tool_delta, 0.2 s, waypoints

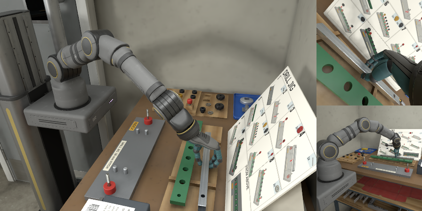R 121 497 557, 0 100 0, 97 0 -22, 17, tips 12 22 105, 20 52 106, 5 52 105. Base. Camera 534, -2 48 88, 100 4 0

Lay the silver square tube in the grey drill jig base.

R500500500500500500483t502522493i498493497m500494497 B500500500
